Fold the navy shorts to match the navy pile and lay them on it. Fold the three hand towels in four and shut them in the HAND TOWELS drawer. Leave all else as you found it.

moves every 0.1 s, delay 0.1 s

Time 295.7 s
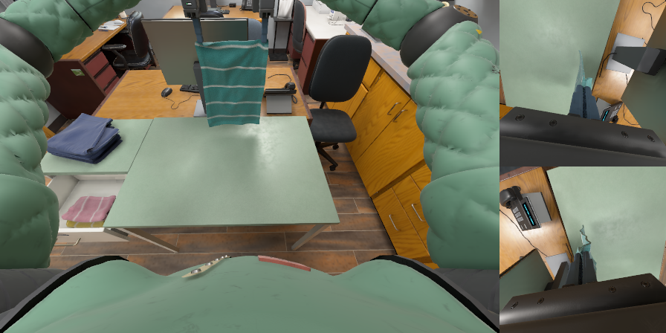C555 R516562444500600500501500400003e608534360 L454562442500600500498500600003e374535348 E500554

hold
hold
L502498499
R502498498
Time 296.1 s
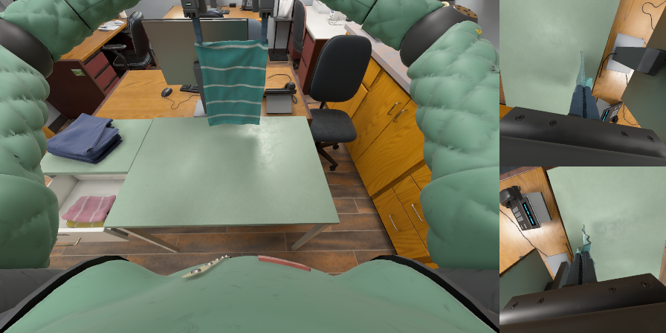C555 R515562443500600500502500400003e608534360 L454562442500600500498500600003e373535348 E500554

L503498498
hold
hold
hold
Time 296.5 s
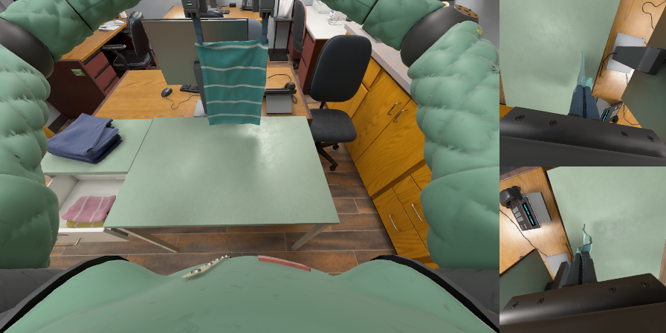C555 R516562443500600500502500400003e608534360 L454562442500600500498500600003e373535348 E500554

hold
hold
L501499499
Le509499505
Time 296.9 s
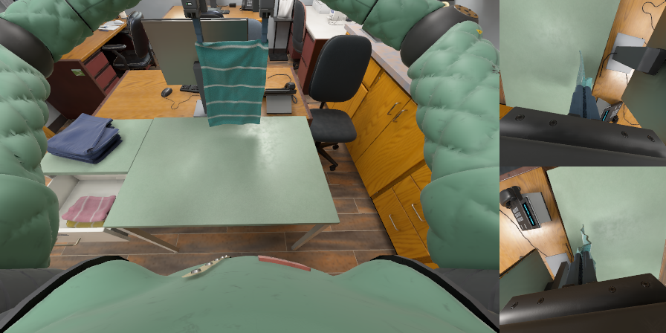C555 R516562443500600500502500400003e608534360 L454562442500600500498500600003e373535348 E500554

hold
hold
R501504495500499500500 L502503495
R501511492e497507502 L502510492
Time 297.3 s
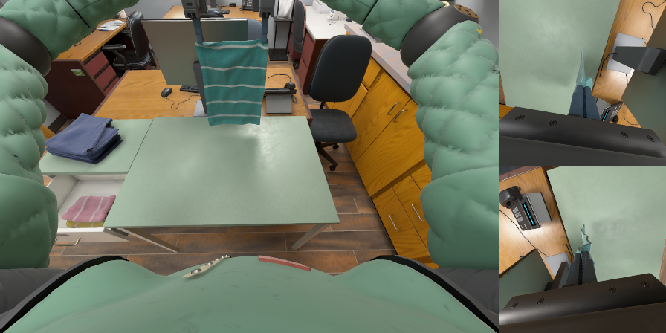C555 R516562443500600500502500400003e608533360 L454562442500600500498500600003e373534348 E500554

R502518488 L502517487
R503520484 L502520483
R503522479 L501521478
R502520475499500501500 L501519475499500500500
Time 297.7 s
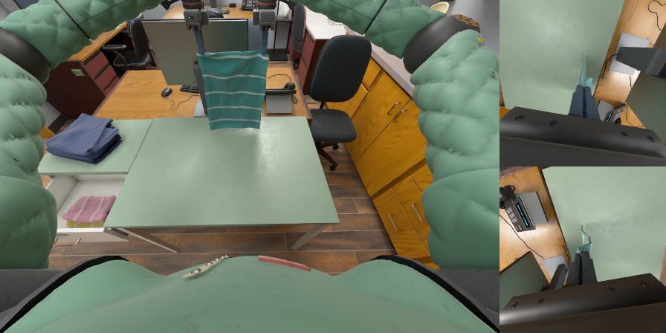C555 R516571438500600500502500400003e612537359 L454571437500600500498500600003e370538346 E500554

R501519471 L502518471
R502516469498500500500 L502516469498500500500
R502514467e508511497 L502515468
R502515467498500500500 L501515468498499500500e490511493
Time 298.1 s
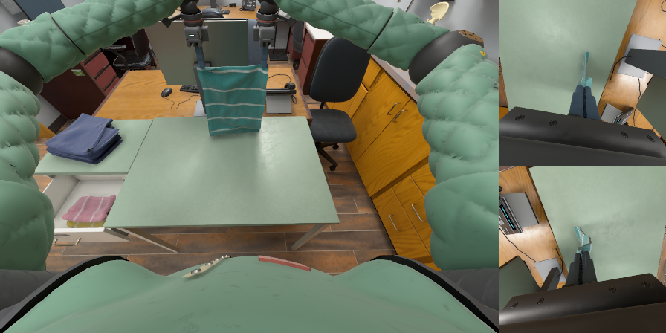C555 R516579427500600499502499400003e619543356 L455579425500600498498502600003e363543342 E500554

R501516466 L502515467e490511493
R502516468498499500500 L501515468498500500500e491511494
R502517468498499500500 L502517468e492513493
R502516469498500500500 L502516469498500500500e494512495
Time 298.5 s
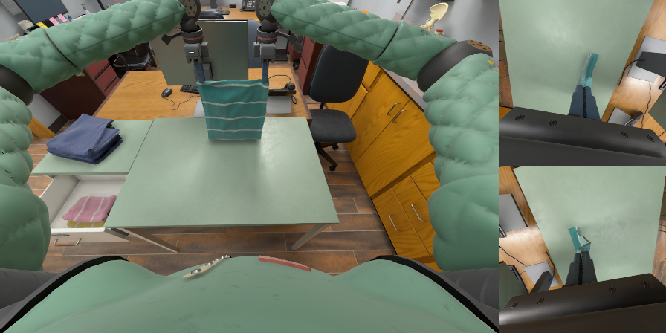C555 R517586414500600497503497400003e625546354 L455586413500600497498503600003e357547338 E500554

R501516469498500500500 L502516469498500500500e493511494
R501516469498500500500 L501516468498500500500
R502516469498500500500 L501516468498500500500
R502517468498500500500 L502516469498500500500
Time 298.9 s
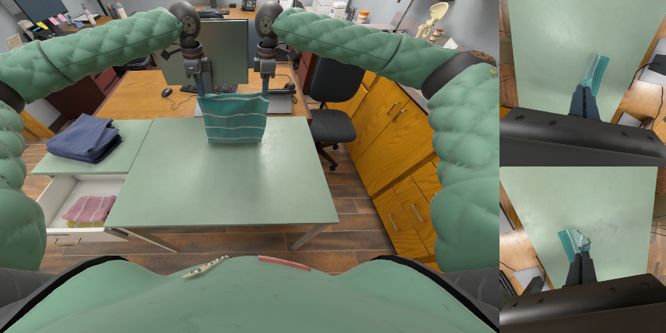C555 R517593401500600495503494400003e630551351 L455593400500600495498505600003e351551333 E500554

R501517469498500501500 L502516470498500500500
R501517469498500501500 L502517469498499500500
R502517470498500500500 L502517470498499500500
R502517470498500500500 L501518470498500500500e495510494
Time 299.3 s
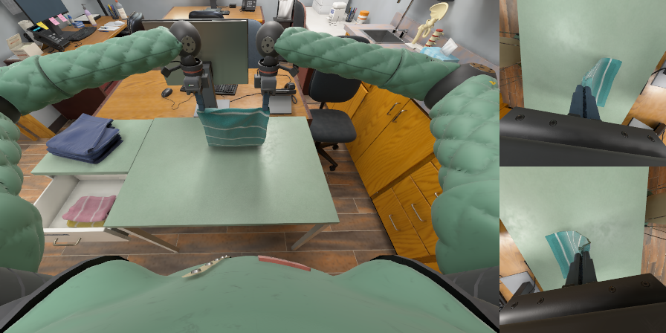C555 R517601389500600492502492400003e634556348 L456601388500600492497508600003e347555329 E500554

R501518469498500500500 L501518469498500500500e495508494
R502518470498500500500 L501517470498500500500
R502518469498500500500e504511496 L502518469498500500500
R502519470498500500500 L502518470498500500500
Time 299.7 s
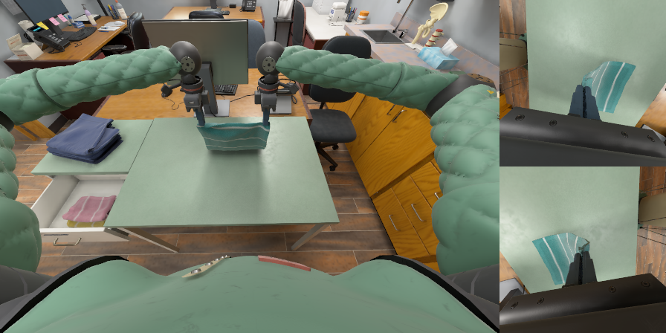C555 R518609377500599490502490401003e638561346 L456609376501599490498510599003e343558325 E500554

R501519471498499500500 L502519471498500500500
R501520471498499500500 L501520471498500500500
R501520471498500500500 L501521471497500500500
R502520472497500500500 L501520472497500500500
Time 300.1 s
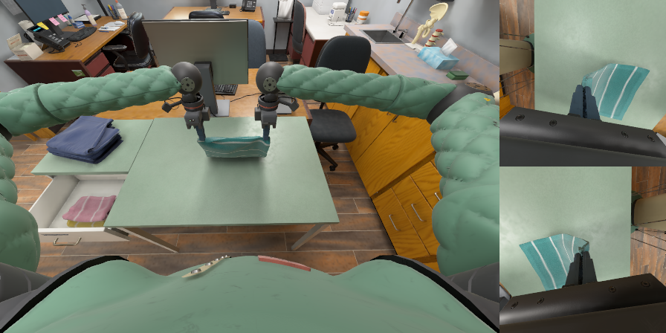C555 R518618365500599487503487401003e640565344 L456618364501599487498513599003e341563321 E500554

R502519475497500500500 L502519475497500500500
R501517478 L502516479498500500500e500508498
R501513484498500500500 L501513484e501506499
R501509488 L501508488499500500500e501504500
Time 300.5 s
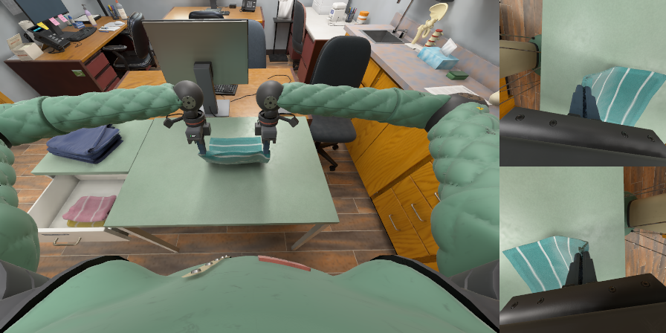C555 R518626356501599484503484401003e642571342 L457626355501599484498516599003e339567319 E500554

L501504493
R501500497
hold
hold
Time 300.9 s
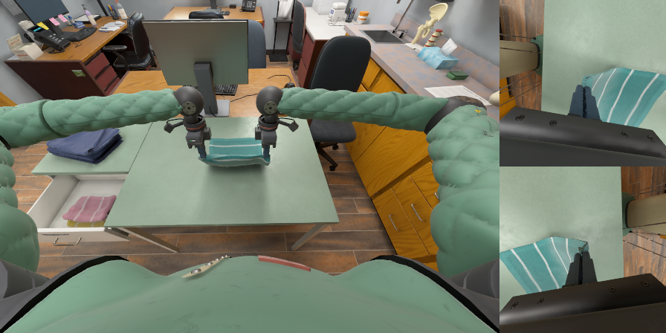C555 R518628354501599483503483401003e642573342 L457628353501599483498517599003e338568318 E500554

hold
hold
R501499500
hold
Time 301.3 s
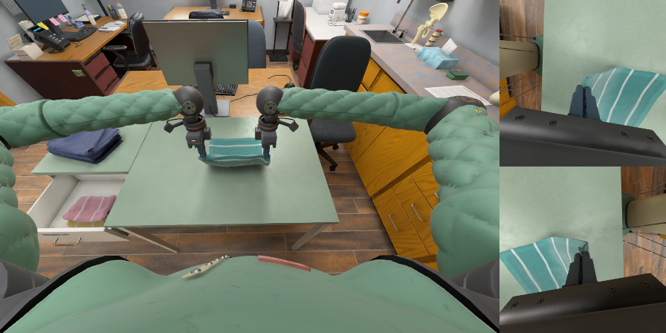C555 R518628354501599483503483401003e642573342 L457628353501599483498517599003e338567318 E500554

hold
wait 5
R500500504 L500501505499500501500
R500501510 L500503511
R499503516 L499505516
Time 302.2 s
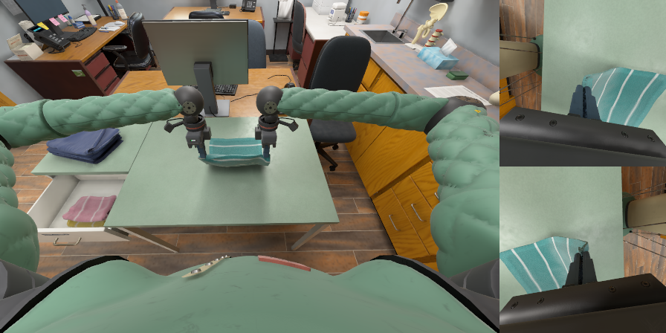C555 R518628355501599483503483401003e642573342 L457628354501599483498517598003e339568319 E500554

R499504521e493500505 L498507521
R498505524500501500500e492500506 L497508524
R498506526e491502506 L497508526
R498507526e490505506 L497508526501500501500
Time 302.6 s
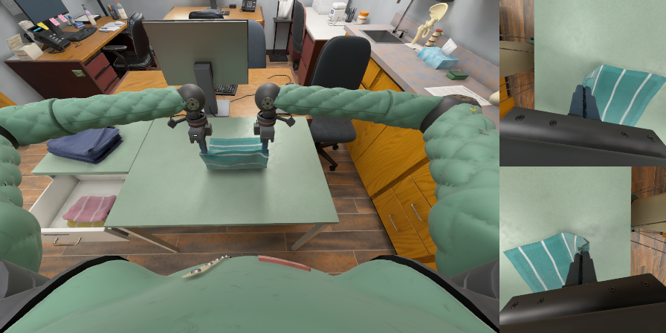C555 R517630363500599483502483402003e639573343 L455631362500598482498518598003e341569320 E500554

R498506527501500500500e488504507 L497507526
R497506528502500500500e489503507 L497507526502499500500
R497506529503500500500e488504507 L497506526503500500500
R498507528503500500500e488503507 L497506525504500500500
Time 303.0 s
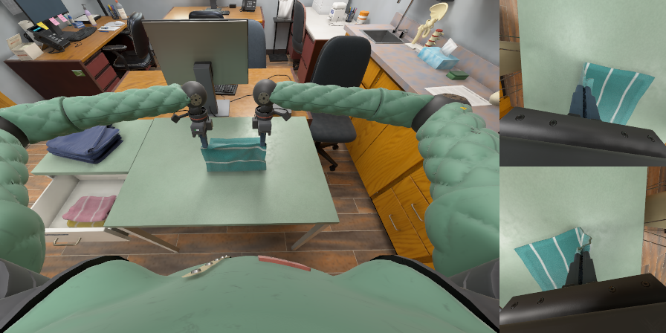C555 R516634375500599484502484401003e636573345 L454635374500599483498517599003e343570323 E500554

R498508528503500500500 L497507525
R498510527504500500500 L497509524504500501500
R498512526505500501500 L497510523504500501500
R498514525505500501500 L497512522505500500500
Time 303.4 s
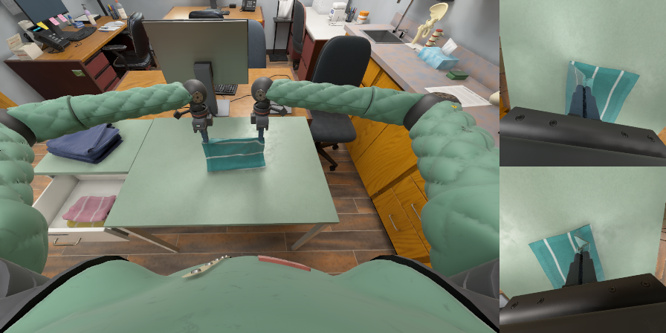C555 R514638387501599488502488401003e632574348 L452639384500599488498512599003e346571325 E500554

R498515525505500500500 L498514521505500500500
R498517525505500500500 L497515522505500500500
R499517524505500500500 L498515521505500500500e510507508
R499517523506500500500 L498516521506500501500e509507507
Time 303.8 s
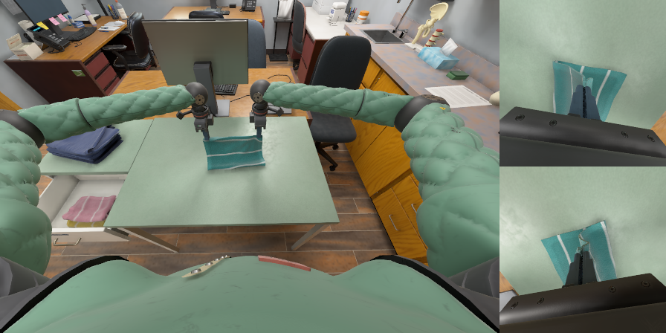C555 R513644398500600494502494400003e628577349 L451645394500600494498506600003e348574326 E500554

R499517523507500500500 L498517520507500501500e509507507
R500518523507500500500 L498518520507500500500
R500519522507500500500e488508504 L498518520507500500500
R500520521508500501500e488508504 L499519519508500501500
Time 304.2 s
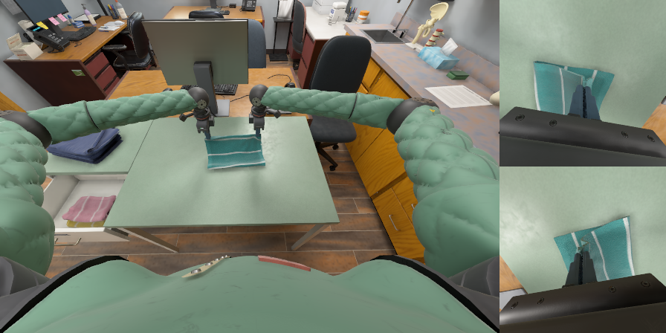C555 R512653408500600503502503400003e624580350 L449653403500600502498498600003e349575327 E500554

R500521521508500501500 L499520519508500501500
R501522520508500500500 L499521519509500500500
R501523518508500500500 L499522519509500500500
R502522512507500500500 L499522512507500500500
